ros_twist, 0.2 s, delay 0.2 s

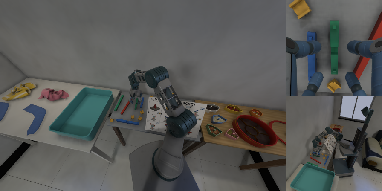R 612 55 824, -1 0 -100, 92 40 -1, 68, tips 0 -43 157, 44 0 157, 0 44 157, -43 0 157. Base. Head -15 48. Camera 16 143 1551, 65 -17 -74, -26 -97 0

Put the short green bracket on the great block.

twist: {linear: {x: 0.001, y: -0.002, z: -0.010}, angular: {x: 0.00, y: 0.00, z: 0.00}}
gripper: {position: 0.068}
thumb: {thumb_x: 0.000, thumb_y: 0.000, thumb_z: 0.000}
index: {index_x: 0.000, index_y: 0.000, index_z: 0.000}
middle: {middle_x: 0.000, middle_y: 0.000, middle_z: 0.000}
ring: {ring_x: 0.000, ring_y: 0.000, ring_z: 0.000}
cmd_vel: {linear: {x: 0.000, y: 0.000}, angular: {z: 0.00}}
head: {pan: 0.00, tilt: 0.00}
